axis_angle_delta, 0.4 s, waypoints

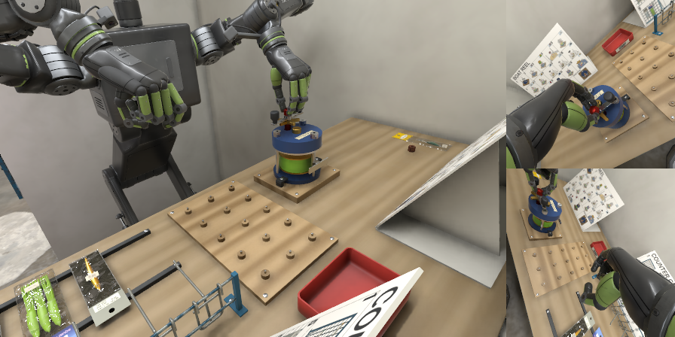R 464 -171 233, -1 0 -100, 77 64 0, 13, tips 18 27 106, 18 67 108, 6 43 74, -10 40 66, -22 39 60. L 457 159 184, 0 1 -100, -100 7 1, 12, tips 16 -34 124, 24 -61 125, 6 -60 124, -10 -40 62, -21 -40 56. Base. Camera 920 -343 408, -67 55 -49, 66 75 -7

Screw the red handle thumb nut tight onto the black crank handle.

right position: 0.0 0.0 0.0; gripper: 1.4; thumb: 0.0 -0.1 0.0; index: 0.0 0.1 0.0; middle: 0.0 0.0 0.0; ring: 0.0 0.0 0.0; little: 0.0 0.0 -0.1
left position: 0.2 0.2 -0.1; rotation: -0.01 0.00 -1.00 40.1; gripper: 0.0; thumb: -0.1 -1.3 -0.4; index: -0.1 0.8 -0.2; middle: 0.0 0.6 -0.2; ring: 0.0 0.0 -0.4; little: 0.0 -0.1 -0.3
base: 0.0 0.0 0.0
